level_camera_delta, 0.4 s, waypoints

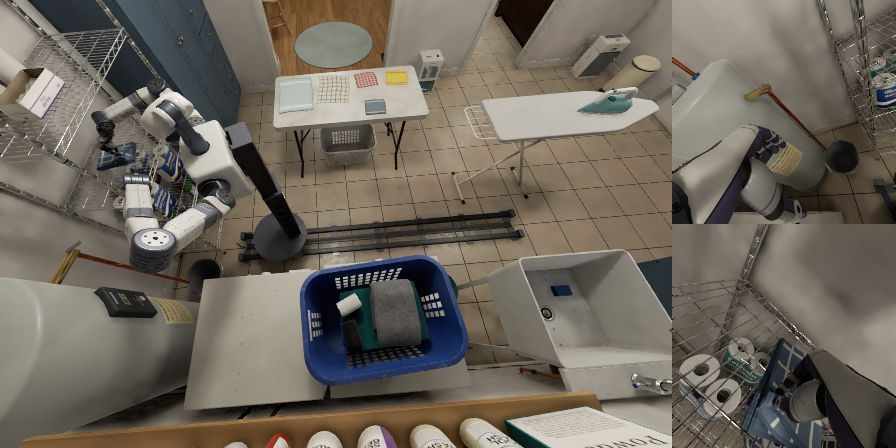R -1303 977 892, 0 100 0, -97 0 -23, 0, tips 15 37 125, 17 52 126, 6 45 63, -10 43 56, -22 41 51. L -814 823 405, 0 100 0, 91 1 42, 80, tips 15 1 124, 21 -94 126, 4 -95 126, -12 -95 121, -27 -94 108. Base. Camera 2010, -3 92 40, 100 4 0

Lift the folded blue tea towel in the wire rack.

R512471499t503531485i506469484m500500501r500500500l500500500 L500500500500500500501t500501500i500500500m500500500r500500501l500498499 B500500500
